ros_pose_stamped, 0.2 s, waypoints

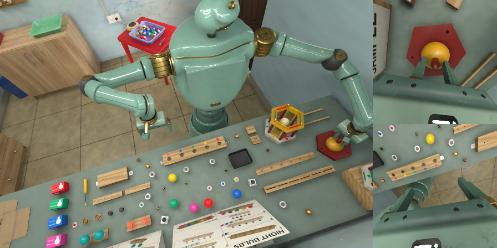R 337 -320 309, -1 0 -100, 0 -100 0, 110. L 485 566 66, 0 1 -100, -96 -29 -1, 40. Base. Camera 767 -185 1042, -51 0 -86, 19 98 -11
right_pose: {position: {x: 0.3374, y: -0.3196, z: 0.3093}, orientation: {x: -1.000, y: -0.001, z: 0.005, w: 0.002}}
right_gripper: {position: 0.1100}
left_pose: {position: {x: 0.4850, y: 0.5656, z: 0.0663}, orientation: {x: -0.802, y: 0.597, z: 0.000, w: 0.003}}
left_gripper: {position: 0.0398}
base: {forward: 0.0000, left: 0.0000, turn_left: 0.000}

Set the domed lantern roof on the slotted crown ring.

right_pose: {position: {x: 0.3375, y: -0.3197, z: 0.3092}, orientation: {x: -1.000, y: -0.001, z: 0.005, w: 0.002}}
left_pose: {position: {x: 0.4853, y: 0.5647, z: 0.0658}, orientation: {x: -0.802, y: 0.597, z: 0.000, w: 0.003}}
base: {forward: 0.0000, left: -0.0002, turn_left: 0.000}
